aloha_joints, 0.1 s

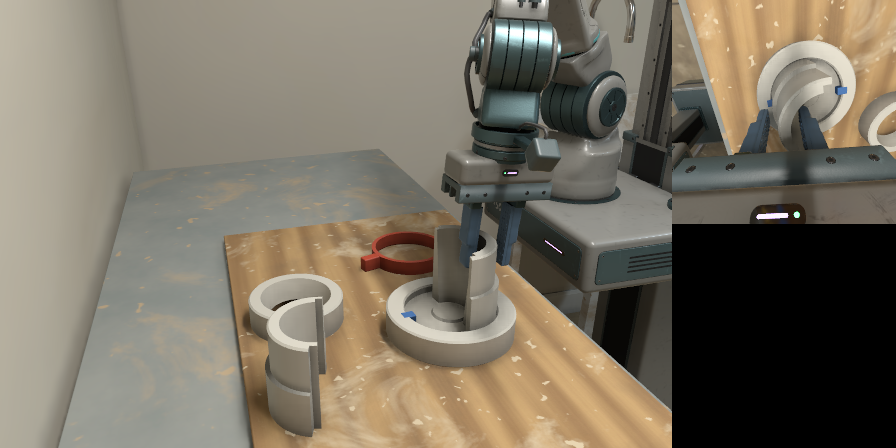R joints -19 27 36 107 -26 50 -24, 406 347 107, 9 0 -100, 100 3 9, 34. Torso joints 504. Base. Camera 703 919 416, -19 -90 -39, -97 22 -3
[-0.326, 0.477, 0.624, 1.868, -0.448, 0.872, -0.424, 0.30, 0.504, 0.000, 0.000, 0.000]

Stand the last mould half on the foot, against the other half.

[-0.320, 0.462, 0.632, 1.864, -0.436, 0.887, -0.433, 0.30, 0.504, 0.000, 0.000, 0.000]
